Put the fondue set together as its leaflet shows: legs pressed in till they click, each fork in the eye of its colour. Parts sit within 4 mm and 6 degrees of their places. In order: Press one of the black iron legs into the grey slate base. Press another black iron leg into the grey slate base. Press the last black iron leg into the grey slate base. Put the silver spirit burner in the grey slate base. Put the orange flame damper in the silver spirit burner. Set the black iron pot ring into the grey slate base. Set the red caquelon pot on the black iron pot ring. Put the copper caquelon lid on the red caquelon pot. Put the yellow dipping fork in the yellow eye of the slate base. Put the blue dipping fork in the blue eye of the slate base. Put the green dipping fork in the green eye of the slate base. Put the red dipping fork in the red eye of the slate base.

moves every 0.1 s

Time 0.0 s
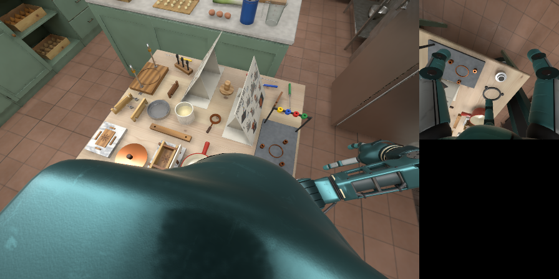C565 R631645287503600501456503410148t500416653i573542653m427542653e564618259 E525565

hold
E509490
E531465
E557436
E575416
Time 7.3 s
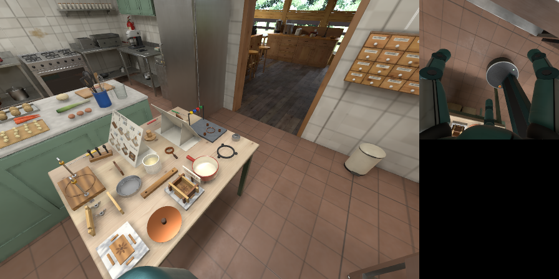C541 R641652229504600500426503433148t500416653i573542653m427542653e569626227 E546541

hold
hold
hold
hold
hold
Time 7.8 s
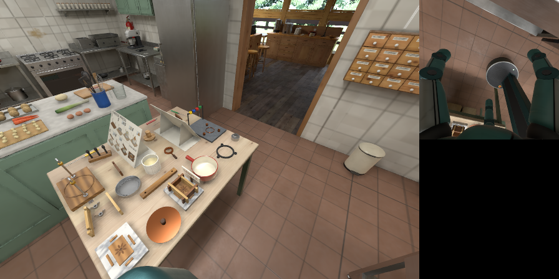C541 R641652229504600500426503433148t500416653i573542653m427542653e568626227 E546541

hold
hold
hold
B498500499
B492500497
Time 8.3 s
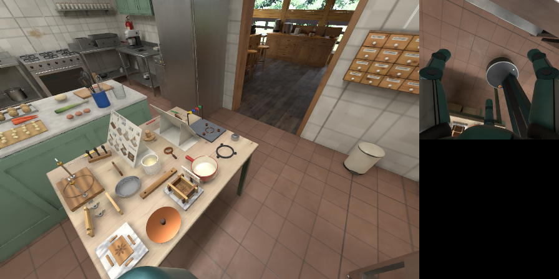C541 R641653229503600500426503433148t500416653i573542653m427542653e568626226 E546541

B483500493
B475500490
B468500488
B461500485
B454501481
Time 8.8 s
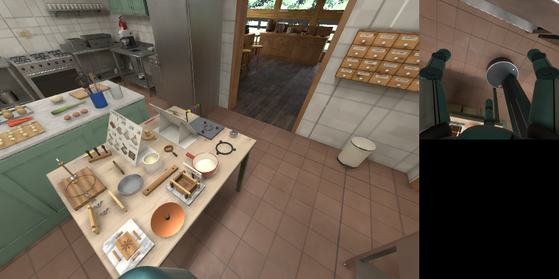C541 R641653229503600500426502433148t500416653i573542653m427542653e568626227 E546541

B448501477
B443501476
R498499498 B438501474
B434502470
B431502469
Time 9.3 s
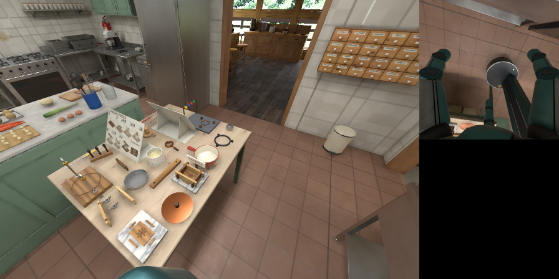C541 R641653229503600500426502433148t500416653i573542653m427542653e568626226 E546541

B429502469
B427502469
B426502467
B426502467
B428502468
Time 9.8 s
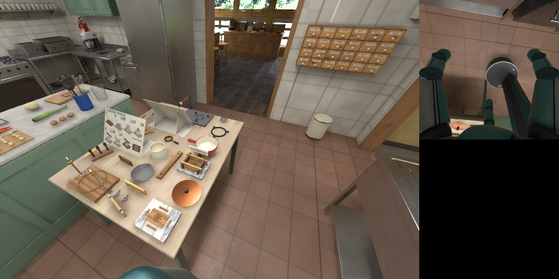C541 R641652229503600500426503433148t500416653i573542653m427542653e568626227 E546541

B429502469
B432502470
B436502472
B440502474
B445501477
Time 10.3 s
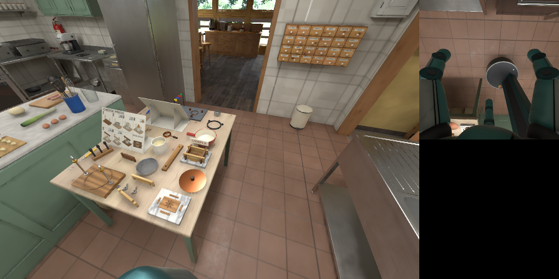C541 R641652229504600500426503433148t500416653i573542653m427542653e569626227 E546541

B451501479
B458501481
B464501484
R502501503 B471501488
B479501492
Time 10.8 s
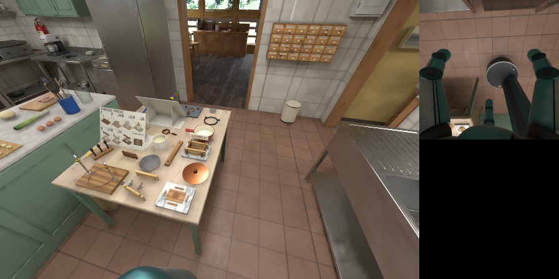C541 R641652229504600500426503433148t500416653i573542653m427542653e569626227 E546541

B487501495
B494500499
B495500506
B490500518
B482500533
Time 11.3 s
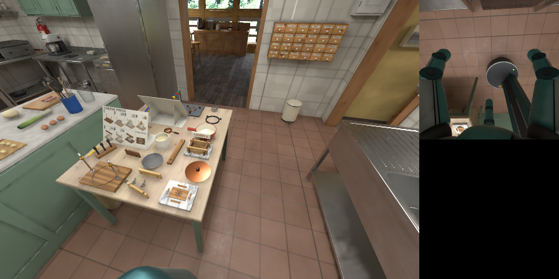C541 R640653229503600500426502433148t500416653i573542653m427542653e567626226 E546541

R497498499 B474499548
B467499561
R497498500 B463498570
B460497577
B458497581
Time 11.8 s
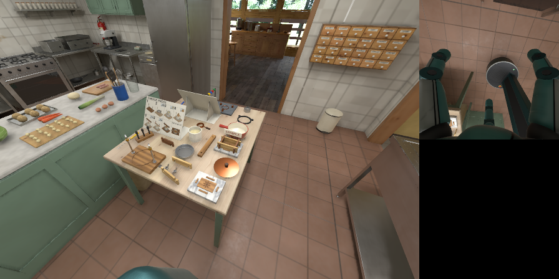C541 R641652230504600500426503433148t500416653i573542653m427542653e569626227 E546541

B458497579
B460497576
B463497570
B467498561
B473498549
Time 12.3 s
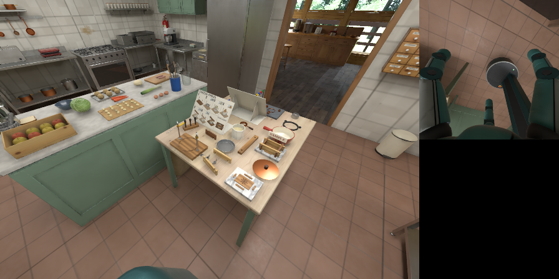C541 R641652230504600500426503433148t500416653i573542653m427542653e569626227 E546541

R502501500 B481499536
R502501500 B489499520
R502501500 B496499508
R502501500 B501499507
R501501500 B505499516
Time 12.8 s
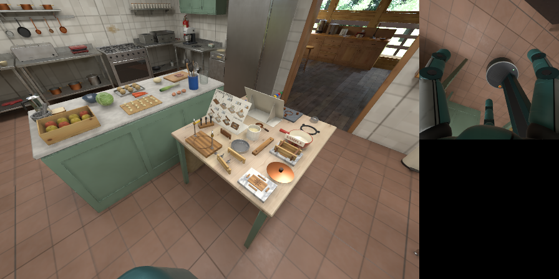C541 R641652229504600500426503433148t500416653i573542653m427542653e569626227 E546541

B508499528
B510499540
R500500502 B512500550
R500500503 B514500560
B516500567
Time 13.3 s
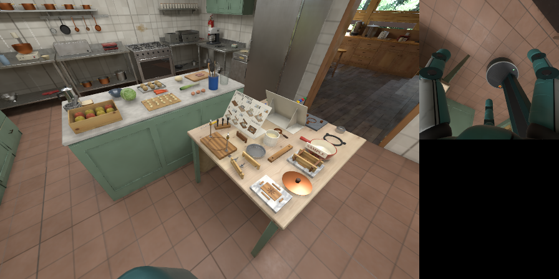C541 R641652230504600500426503433148t500416653i573542653m427542653e569626227 E546541

B517500573
B519501578
B520501583
B520501585
B520501586
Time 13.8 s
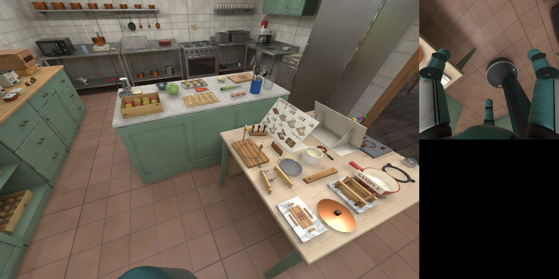C541 R641653230503600500426503433148t500416653i573542653m427542653e568626227 E546541

R499499501 B520501585
B519501583
B518501578
B517501572
B516501565
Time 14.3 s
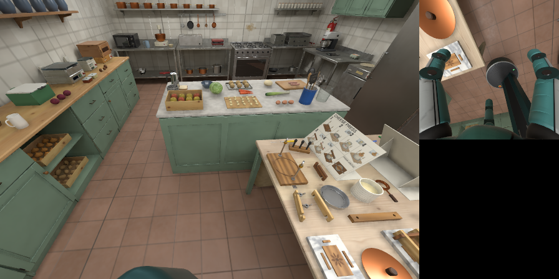C541 R641652230503600500426502433148t500416653i573542653m427542653e568626227 E546541

R500500499 B514501557
B511500547
B509500536
R499499498 B506500524
B503500513
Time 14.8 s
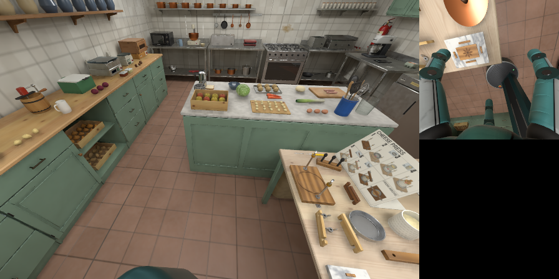C541 R641652229503600500426502433148t500416653i573542653m427542653e568626227 E546541

R499500497 B503500504
B507500500
R500500499 B514500501
B521500504
B529500508
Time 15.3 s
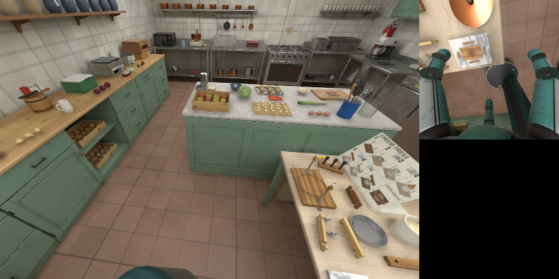C541 R641652229504600500426503433148t500416653i573542653m427542653e569626228 E546541

B536500510
B543501512
B549501513
B554501513
B559501512
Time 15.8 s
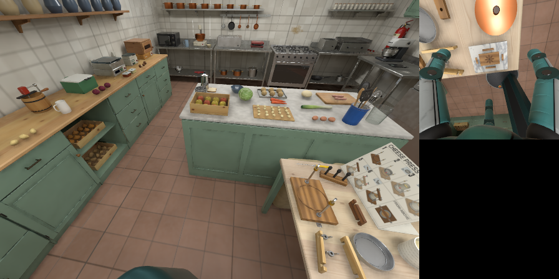C541 R641652229504600500426503433148t500416653i573542653m427542653e569626227 E546541

B563501514
B567501514
B570501515
B573501515
B573501516
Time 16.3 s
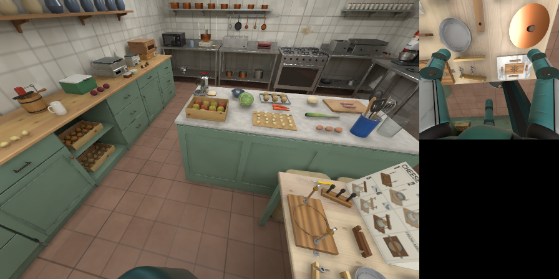C541 R641652229504600500426503433148t500416653i573542653m427542653e569626227 E546541

B574501516
B574501516
B574501515
B571501515
B569501515
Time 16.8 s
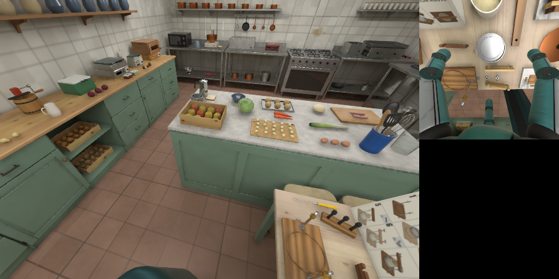C541 R641652229503600500426503433148t500416653i573542653m427542653e568626227 E546541

B566501514
B562501513
B557501512
B552501510
B546501509
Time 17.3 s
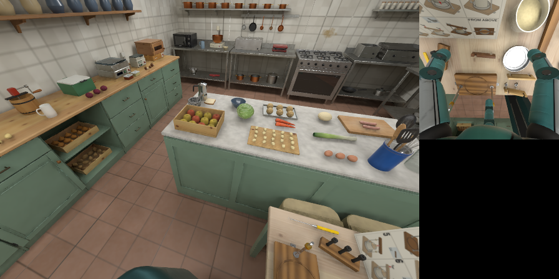C541 R641653229503600500426502433148t500416653i573542653m427542653e568626226 E546541

B540501508
B534501506
B527500504
B519500502
B512500502
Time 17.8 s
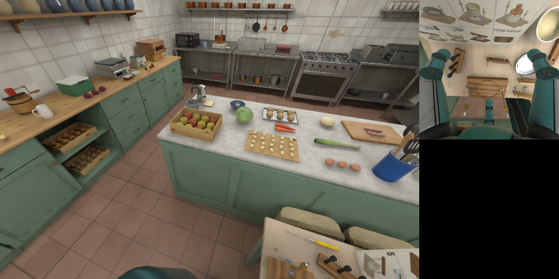C541 R641653229503600500426502433148t500416653i573542653m427542653e568626226 E546541

hold
hold
hold
hold
hold
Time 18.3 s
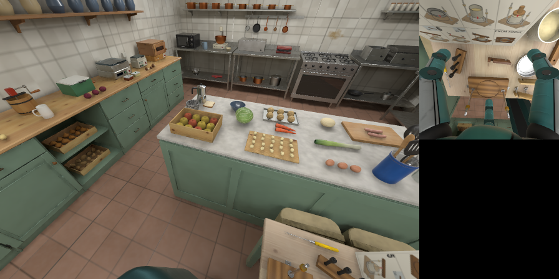C541 R641652229504600500426503433148t500416653i573542653m427542653e569626227 E546541

hold
hold
hold
hold
E491501
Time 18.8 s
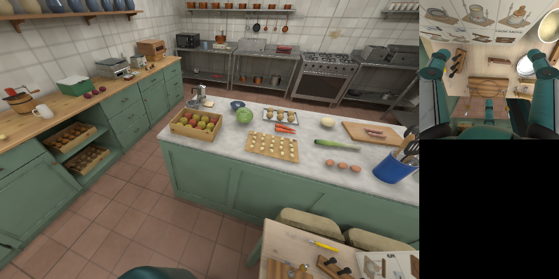C541 R641652229504600500426503433148t500416653i573542653m427542653e568626227 E546541

E470503
E439507
E406510
E376513
E356515
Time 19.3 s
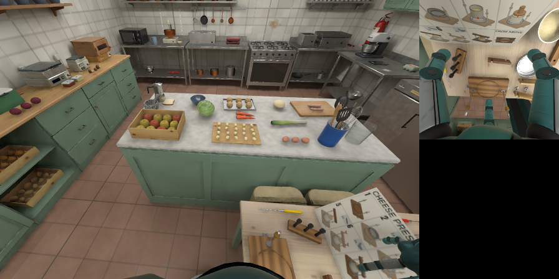C543 R633652277503600501453503412148t500416653i573542653m427542653e565626251 E527543

E347516
E349516
E363514
E388511
E421508
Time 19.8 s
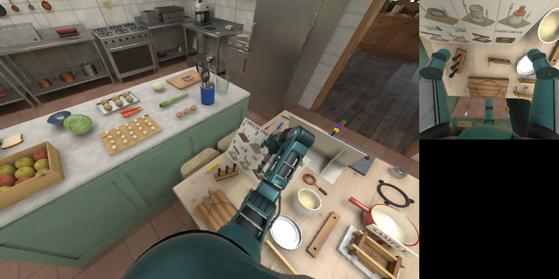C548 R562650357502600503526503404148t500416653i573542653m427542653e531624292 E483548

hold
hold
hold
hold
hold
hold
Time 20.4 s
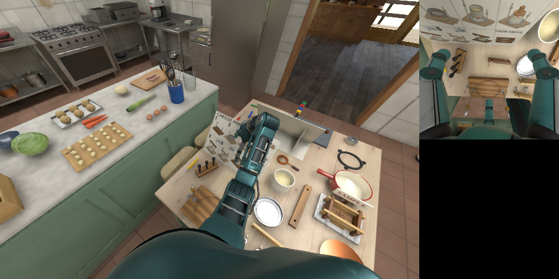C549 R542650366501600503541503409148t500416653i573542653m427542653e521624297 E474549

hold
R486507506t500504500i496498500m504498500
R471515512500499500500t500510500i492495500m508495500
R459522517499497500500t500511500i490494500m510494500
R455523519499496500500t500509500i491495500m509495500
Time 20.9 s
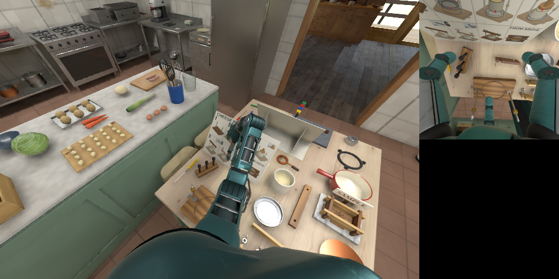C549 R530656372501600502543502410129t500427653i563536653m437536653e516625298 E474549

R453524520499495500500t500507500i491495500m509495500
R455525520499495500500t500505500i491495500m509495500
R457527519499496501500t500505500i491495500m509495500
R460530517499496501500t500506500i491495500m509495500
R471535512t500508500i490494500m509495500
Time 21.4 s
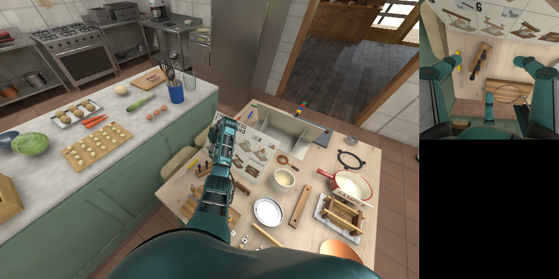C549 R507671381500600499550499413102t500437653i549529653m450529653e505624302 E474549

R484538507501498500500t500508500i490494500m510494500
R494533502t500508500i490494500m510494500
R499522501t500508500i490494500m510494500
R501513500t500508500i489494500m511494500
R501507500t500509500i489494500m511494500
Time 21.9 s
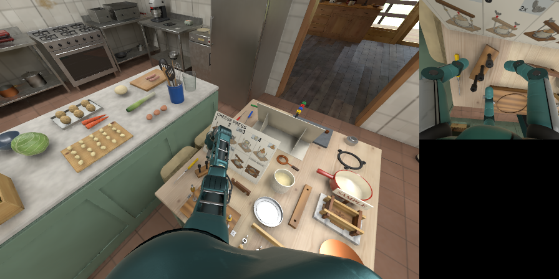C549 R505684383500600500551500414069t500450653i534519653m466520653e502624302 E474549

R500503500500500500500t500512500i489494500m511494500
Rt500512500i494496500m510494500
Rt500513500i495497500m505497500
Rt500513499i496498499m503498499
Rt500504499i494497498m505497498
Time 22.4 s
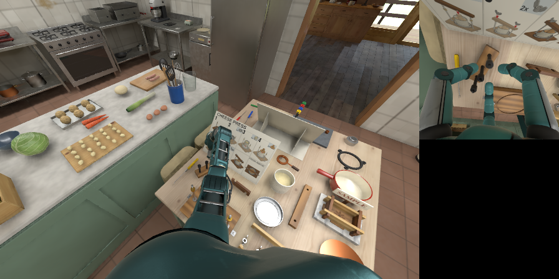C549 R505685383500600500551500414040t500470652i524514652m477514652e503624302 E474549

Rt500509497i485492494m514492494
Rt500504500i500500501m500500501
Rt500506499i496498499m504498499
R500502500t500500502i507504503m493504503
R501510500t500499501
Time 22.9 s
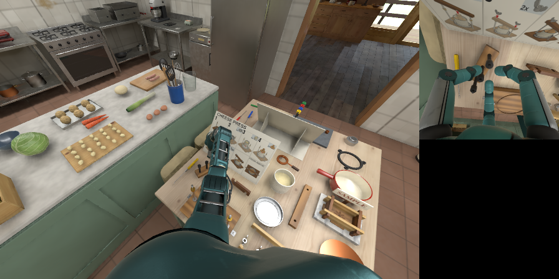C549 R505685383500600500551500414030t500475652i520511652m481511652e503624302 E474549

R502519500
R501522500
R500520500
R500517500
R500515500
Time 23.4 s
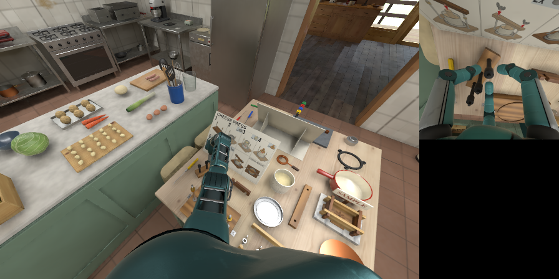C549 R505696383500600500551500414036t500474652i523513653m477513653e503622304 E474549

R500509500
hold
hold
Rt500503500i497498500m503498500
Rt500505500i495497500m505497500
Rt500505500
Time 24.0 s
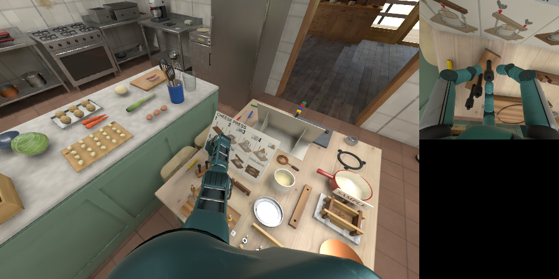C549 R505697383500600500551500414030t500477652i520512653m480512653e503622305 E474549

Rt500505500i495497500m505497500
Rt500505500i495497500m505497500
Rt500505500i495497500m505497500
Rt500505500i495497499m505497499
Rt500501500i498499499m502499499
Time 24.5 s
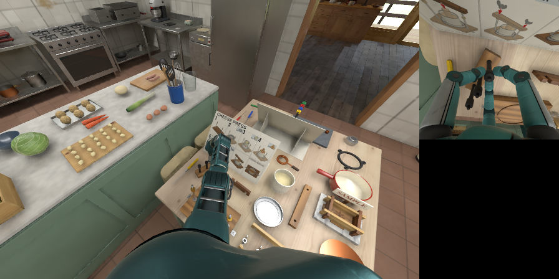C549 R505697383500600500551500414017t500483653i515508653m486508653e503622305 E474549

Rt500506497i491495495m509495495
Rt500512494i484491491m516491491
Rt500515492i480488488m520489488
hold
Ri481489488
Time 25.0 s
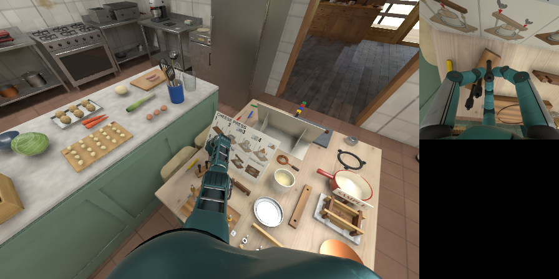C549 R505697383500600500551500414014t500484652i513508652m487507652e503622305 E474549

hold
hold
R500490500
R500479500
R499469500502500500500
R496462500504499500500
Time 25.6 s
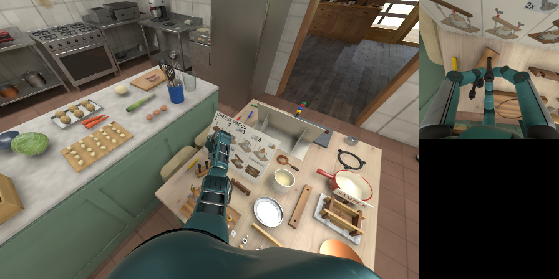C549 R505688383500600502551502414014t500484652i513508652m487507652e503624302 E474549

R489458499509496499500
R483458498514494499500
R477462498517493499500
R474465498518493499500
R472466498518493500500
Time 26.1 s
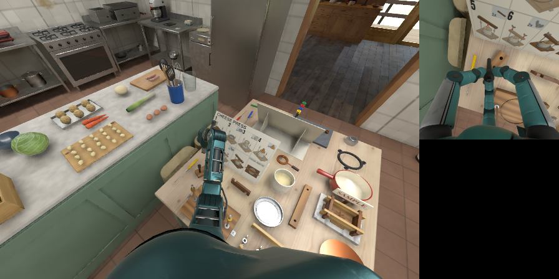C549 R494667383500596529560523424014t500484652i513508652m487507652e498635291 E474549

R473466499517494501500
R476469500513495501500
R479474500508497501500
R487484500
hold
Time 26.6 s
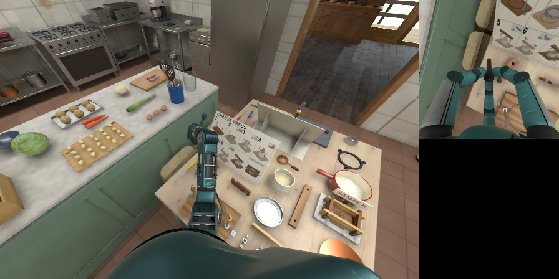C549 R484654383497589545564536432014t500484652i513508652m487507652e494638286 E474549

hold
hold
hold
hold
B496500499
B490500498
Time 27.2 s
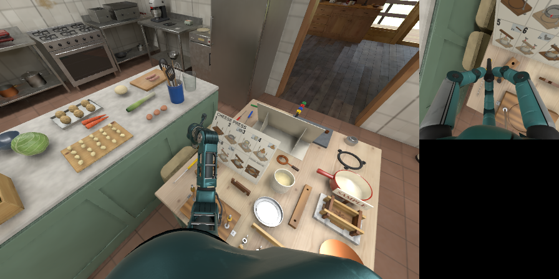C549 R484655383497589545564536432014t500484652i513508652m487507652e495638286 E474549

B482500497
B474500495
B466500493
B460500491
B454500490
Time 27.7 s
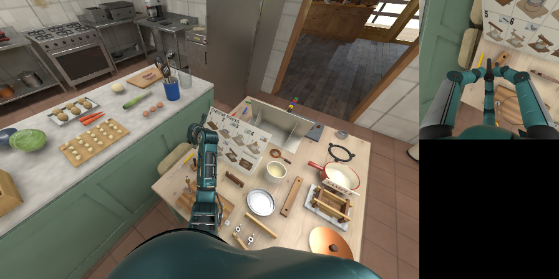C549 R484655383497589545564536432014t500484652i513508652m487507652e494638286 E474549

B448501489
B442501489
B437501489
B434501489
B431501487
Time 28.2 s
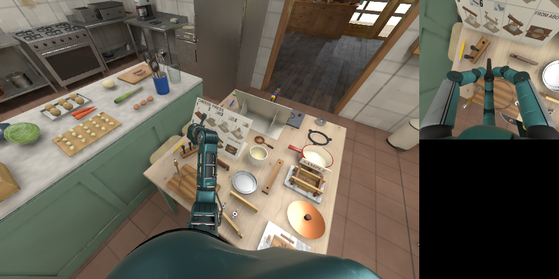C549 R484655383497589545564536432014t500484652i513508652m487507652e496638282 E474549

B428501487
B426501486
B426501486
B426501486
B427501487
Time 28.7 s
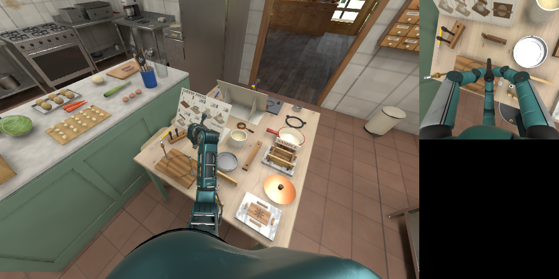C549 R484655383497589545564536432014t500484652i513508652m487507652e494638286 E474549

B429501487
Rt500515492i482488489m518489489 B431501487
B435501488
B439501489
B443501490
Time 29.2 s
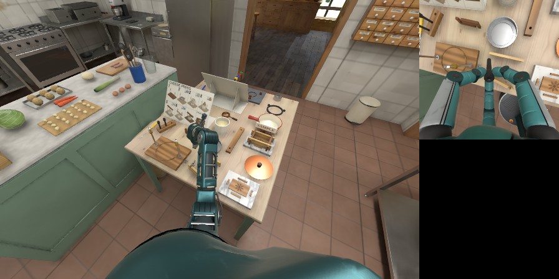C549 R484654383497589545564536432014t500485652i513508652m487507652e494638286 E474549

B449500491
B456500492
B462500492
B468500493
B475500495
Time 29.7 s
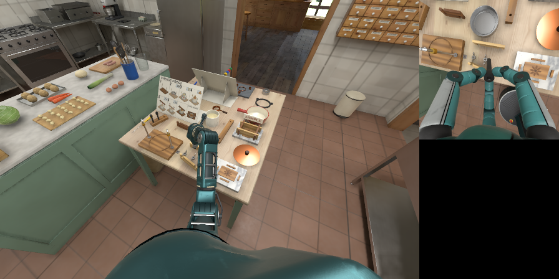C549 R484654383497589545564536432014t500485652i513508652m487507652e494638286 E474549

B483500496
B491500498
Ri482488489m518489489 B497500497
Ri482488489m518489489 B498500491
Ri482488489m518489489 B496500480
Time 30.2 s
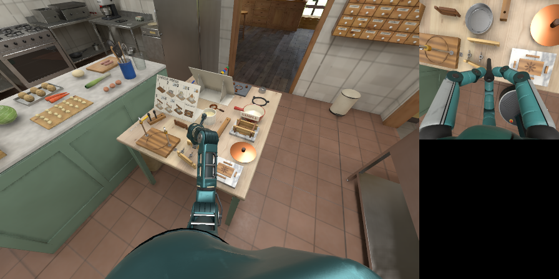C549 R484655383497589545564536432014t500485652i513508652m487507652e495638286 E474549

R501499500i482488489m518489489 B492500469
R503498498i482488489m518489489 B489500459
Ri482488489m518489489 B486501450
Ri482488489m518489489 B484501441
R501499500i482488489m518489489 B483501435
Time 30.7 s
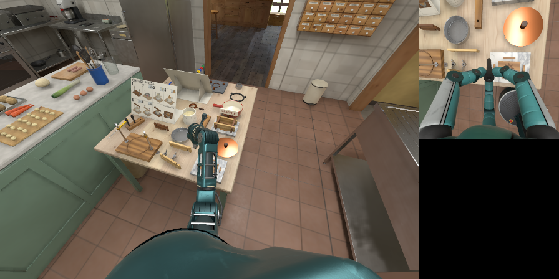C549 R484655383497589545564536432014t500485652i513508652m487507652e494638286 E474549

Ri482488489m518489489 B481501430
Ri482488489m518489489 B480502424
Ri482488489m518489489 B479502420
Ri482488489m518489489 B478502419
Ri482488489m518489489 B477502419
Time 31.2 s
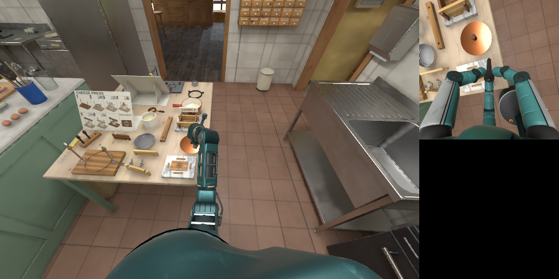C549 R484654383497589545564536432014t500485652i513508652m487507652e494638286 E474549

R500500499i482488489m518489489 B478502419
Ri482488489m518489489 B479502422
Ri482488489m518489489 B480502425
Ri482488489m518489489 B481502429
R499499500i482488489m518489489 B483501436
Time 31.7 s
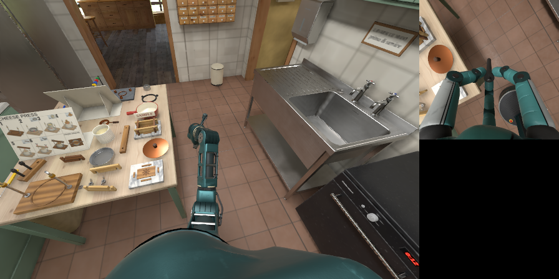C549 R485655383497589545564536432014t500485652i513508652m487507652e495638286 E474549

Ri482488489m518489489 B485501444
Ri482488489m518489489 B487501451
R498500500i482488489m518489489 B489501459
R498500500i482488489m518489489 B492501469
Ri482488489m518489489 B495501480
